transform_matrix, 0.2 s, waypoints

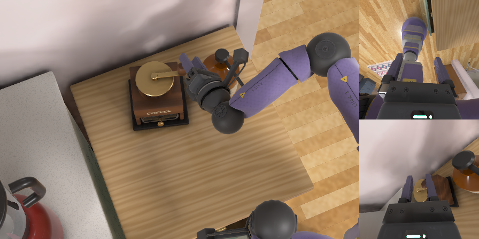R 401 -437 225, 42 -85 -32, -73 -11 -67, 27. L 273 -48 315, 0 0 -100, 0 -100 0, 68. Camera 389 89 1301, 3 -34 -94, -100 -2 -2
right matrix: -0.536 -0.730 0.423 0.401 -0.522 -0.107 -0.846 -0.437 0.663 -0.675 -0.324 0.225; gripper: 0.027
left matrix: 1.000 0.001 -0.002 0.273 0.001 -1.000 0.002 -0.048 -0.002 -0.002 -1.000 0.315; gripper: 0.068

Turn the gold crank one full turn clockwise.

right matrix: -0.527 -0.731 0.434 0.402 -0.521 -0.125 -0.844 -0.437 0.672 -0.671 -0.315 0.224
left matrix: 1.000 0.001 -0.001 0.273 0.001 -1.000 0.001 -0.049 -0.001 -0.001 -1.000 0.315
